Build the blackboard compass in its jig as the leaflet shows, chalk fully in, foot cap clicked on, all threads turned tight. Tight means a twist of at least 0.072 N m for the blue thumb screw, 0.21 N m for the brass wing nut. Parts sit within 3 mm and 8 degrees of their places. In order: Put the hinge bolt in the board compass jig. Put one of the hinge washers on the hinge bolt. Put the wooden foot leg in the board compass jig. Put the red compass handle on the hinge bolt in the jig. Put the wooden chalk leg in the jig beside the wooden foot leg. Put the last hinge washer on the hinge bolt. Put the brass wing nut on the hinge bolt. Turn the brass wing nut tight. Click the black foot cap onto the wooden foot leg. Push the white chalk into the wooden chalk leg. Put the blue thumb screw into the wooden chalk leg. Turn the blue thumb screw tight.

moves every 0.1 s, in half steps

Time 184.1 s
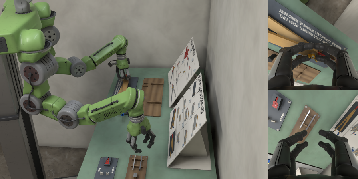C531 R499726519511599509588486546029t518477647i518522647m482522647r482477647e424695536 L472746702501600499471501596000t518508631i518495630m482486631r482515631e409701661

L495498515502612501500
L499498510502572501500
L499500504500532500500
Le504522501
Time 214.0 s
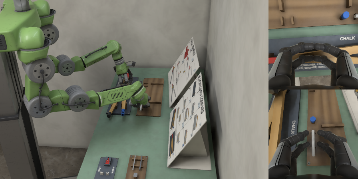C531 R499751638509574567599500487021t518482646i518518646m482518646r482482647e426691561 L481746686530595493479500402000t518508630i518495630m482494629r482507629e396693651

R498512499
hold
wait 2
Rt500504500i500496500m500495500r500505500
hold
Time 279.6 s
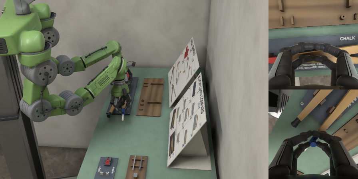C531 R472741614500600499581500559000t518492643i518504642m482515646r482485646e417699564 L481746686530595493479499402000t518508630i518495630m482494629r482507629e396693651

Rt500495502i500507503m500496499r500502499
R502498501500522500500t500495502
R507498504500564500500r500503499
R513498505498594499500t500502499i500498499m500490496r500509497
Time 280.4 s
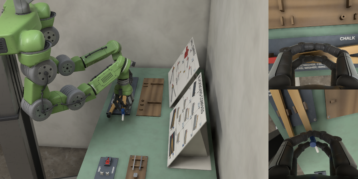C531 R477741615498600499592501460000t518493643i518504642m482514646r482484646e420693566 L481746686530595493479499402000t518508630i518495630m482494629r482507629e396693651

R513498492500608500500t500496501i500505502m500495498r500505498
R512498489500608500500t500493502i500508503m500497499r500503499e504486495
R509498486498608499500e502498494
R505498487498586499500t500501499i500498499m500490496r500510496e500502494
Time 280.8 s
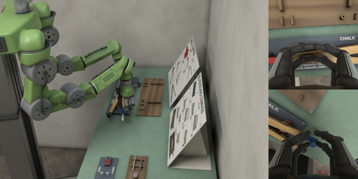C531 R479741613498600500539501408008t518486645i518511645m482515646r482483646e421689565 L481746686530595493479499402000t518508630i518495630m482494629r482507629e396693651

R501498492500544500500t500510496i500486494m500481492r500519492e499500497
Rt500518492i500476487m500471485r500529485
Rt500516493i500479488m500469483r500531484
Rt500509495i500487492m500474486r500526487
Rt500502499i500496498m500484493r500517493
Rt500495502i500506502m500494498r500506498
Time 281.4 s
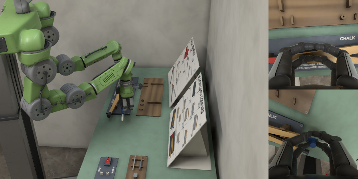C531 R479741612498600500529501404000t518492643i518503642m482514646r482484646e421690565 L481746686530595493479499402000t518508630i518495630m482494629r482507629e396692651

Rt500492502i500510503m500497499r500503499
hold
Rt500501499i500498499m500489495r500511496
Rt500512495i500484493m500479490r500522491
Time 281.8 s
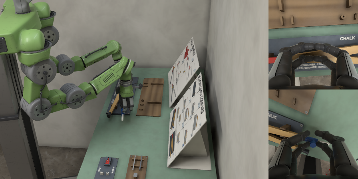C531 R479741612498600500529501404010t518486645i518511644m482515646r482483646e421690565 L481746686530595493479499402000t518508630i518495630m482494629r482507629e396692651

Rt500521490i500472484m500467481r500534482
Rt500520489i500473483m500464478r500537478
Rt500513493i500482489m500468482r500532482 Lr500499500
Rt500506497i500491495m500477489r500523489
R498498499t500499500i500500501m500486495r500514495
Rt500492502i500510504m500496499r500504499
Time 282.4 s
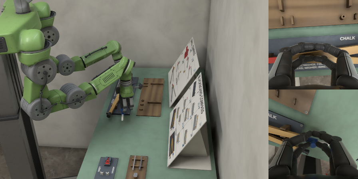C531 R479741612498600500529501404000t518492643i518503641m482514646r482484646e421690565 L481746686530595493479499402000t518508630i518495630m482494629r482507629e396692651

Rt500492502i500511504m500497499r500503499 Lt501498499
Rt500494502
Rt500505498i500494497m500486494r500514494
Rt500517493i500477488m500472486r500528486 Lt500498499
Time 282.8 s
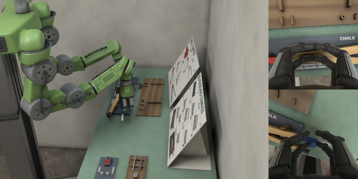C531 R479741612498600500529501404013t518484645i518513645m482515646r482483646e421690565 L481746686530595493479499402000t519508630i518495630m482494629r482507629e396692651

Rt500525486i500466478m500461475r500539476
Rt500519490i500474483m500462476
Rt500512494i500484491m500470483r500531484
Rt500505498i500493497m500478490r500522490
Rt500498500i500502501m500488495r500512495 Lt500499499
Rt500491503i500512505m500498499r500502499
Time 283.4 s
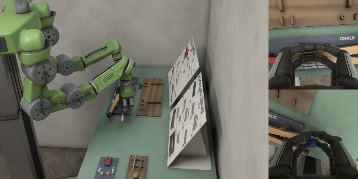C531 R479741612498600500529501404000t518492642i518503641m482513646r482485646e421690565 L481746686530595493479499402000t519508630i518495630m482494629r482507629e396692651

hold
Rt500497501i500504502m500492497r500508497
Rt500511495i500485492m500478490r500522490
Rt500522489i500470482m500466480r500534481
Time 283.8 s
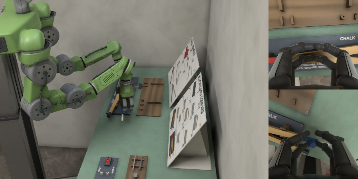C531 R479741612498600500529501404006t518487644i518509643m482514646r482484646e421690565 L481746686530595493479499402000t519508630i518495630m482494629r482507629e396692651

Rt500523487i500469479m500462475r500538476
Rt500515492i500479487m500465479r500535480
Rt500508496i500488494m500473486r500527487
Rt500502499i500497499m500482492r500518493
Rt500495502i500507503m500492497r500508497
Rt500491503i500512505m500498500r500502500
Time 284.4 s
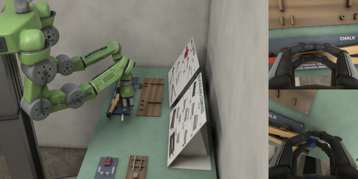C531 R479741612498600500529501404000t518490643i518505642m482514646r482484646e421690565 L481746686530595493479499402000t519508630i518495630m482494629r482507629e396692651

Rm500497499
Rt500503498i500496498m500486494r500514494
Rt500517493i500478488m500472486r500528486
Rt500525487i500466478m500461476r500539476
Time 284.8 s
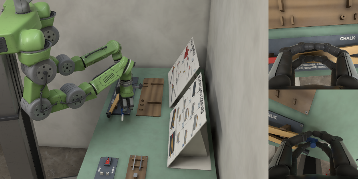C531 R479741612498600500529501404000t518492642i518503640m482513645r482485645e421690565 L481746686530595493479499402000t519508630i518495630m482494629r482507629e396692651

Ri500474482m500462475
Rt500511494i500484491m500470483r500530484
Rt500504498i500494497m500479490r500521490
Rt500497501i500503502m500488496r500512496
Rt500490503i500512505m500498499r500502499
Rt500491503
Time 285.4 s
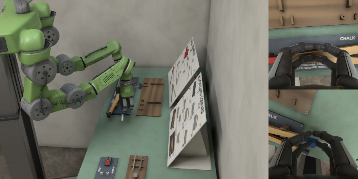C531 R479741612498600500529501404006t518487644i518509643m482515646r482484646e421689565 L481746686530595493479499402000t519508630i518495630m482494629r482507629e396692651

Rt500499501i500502501m500490496r500510497 Lr500499500
Rt500514494i500482491m500476488r500524489
Rt500525487i500468479m500463477r500537478
Rt500522488i500470480m500462476r500538476 Lm500500501
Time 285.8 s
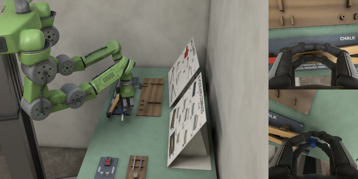C531 R479741613498600500529501404000t518493642i518503640m482513645r482485645e421690565 L481746686530595493479499402000t519508630i518495630m482494629r482507629e396692651

Rt500513493i500481488m500467481r500533481 Lm500500501
Rt500507497i500490495m500475488r500525488
Rt500499500i500499500m500484494r500516494
Rt500493502i500508504m500494498r500506498
Rt500491503i500512505m500497499r500502499
Rm500497499
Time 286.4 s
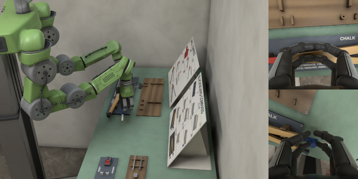C531 R479741612498600500529501404010t518485644i518511644m482515646r482484646e421689565 L481746686530595493479499402000t519508630i518495630m482494629r482507629e396692651

Rt500506498i500492496m500482493r500517493
Rt500520490i500474484m500469482r500532483
Rt500526486i500466477m500461475r500539476
Rt500517490i500476484m500463476r500538477
Rt500510495i500486493m500471484r500530485
Rt500503498i500495498m500479490r500521491
Rt500496502i500504503m500488496r500511496
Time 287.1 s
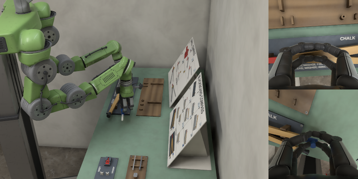C531 R479741613498600500529501404000t518492642i518503640m482513645r482485646e421690565 L481746686530595493479499402000t519508630i518495630m482494629r482507629e396692651

Rt500490503i500512505m500498499r500502499
Rt500491503i500512505
Rt500499500i500502500m500490496r500510496 Lt500498499
Rt500514494i500482491m500475488r500525489
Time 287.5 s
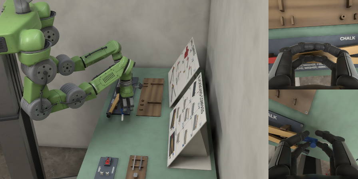C531 R479741613498600500529501404013t518484645i518513645m482515646r482484646e421689565 L481746686530595493479499402000t519508630i518495630m482494629r482507629e396693651

Rt500513495i500482491m500478489r500522490 Lt500500501i500500501m500497502r500502502
Rt500493502i500505502m500498498r500503498 Lt500513510i500486510m500483511r500516511
Rt500468506i500536508m500523502r500478502 Lt500530515i500467514m500468515r500531515
Rt500460504i500546506m500534501r500468501 Lt500537514i500461513m500461516r500539516
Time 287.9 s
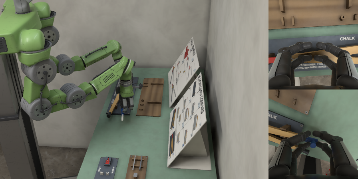C531 R479741612498600500529501404015t518481645i518512644m482517646r482482646e421689565 L481745686530595493479500402020t519520639i518484639m482488634r482512634e396692651

Rm500534501r500466501 Li500467508m500460512r500540512
Ri500520499m500520499r500481499 Li500482503m500461508r500539508
Rt500496500m500507499r500493499 Lm500459505r500542505
Ri500502500 Lm500462502r500541502
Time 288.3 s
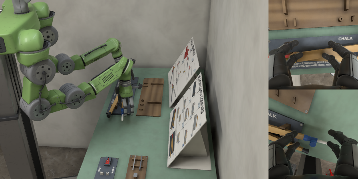C531 R479741612498600501529501404081t518451646i518548647m482548647r482452646e421690565 L481742686531595494479501402079t519547647i518452647m482459645r482536644e396691652

Lt500501499m500468499r500538500
Rt500501500 Lm500482497r500536498
Ri500499500 Lm500511501
R501500498500502500500 Lm500520502r500534497
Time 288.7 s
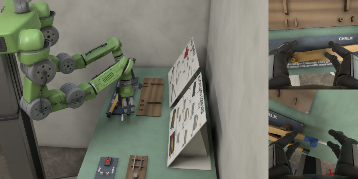C531 R479741613498600500529501404082t518451647i518549647m482548646r482452646e421690565 L482742687530595492479498402080t519548646i518452647m482431645r482542646e398691653

R501492496 L494528485m500521502e489522490
R501476498 L494512485m500512500r500534496e489524490
R501456496503498499500 L494492487m500508500r500535496e492520493
R501442492508492494500e494492492 L493464496506500500500m500505500e498512495
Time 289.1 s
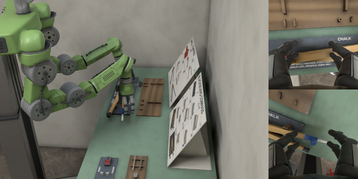C531 R480737612498600501529501404081t518452647i518548647m482548646r482452646e421688565 L482742686529595491478498402080t519548646i518452647m482449646r482567645e397693652

R499442485514486490500 L493432508511498499500m500506500r500495501
R496450480519482488500 L492414518516496503500m500502500r500478504
R497460478522480484500 L493412527520494505500m500499500r500475504
R499470478523480482500 L495418532519494506500
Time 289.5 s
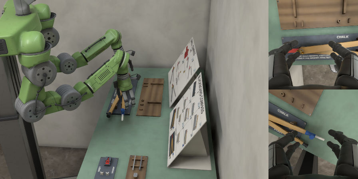C531 R480726609506599514540510409081t518452647i518548647m482548646r482452646e416689559 L480727690528596501481507402080t519548646i518452647m482454647r482556646e399691653

R503474480521478482500 L497430528517494506500r500492500
R503474480522478480500 L498444525513496505500
R501474479522480480500 L497462516509498503500
R499472478520480479500 L496480507r500499500
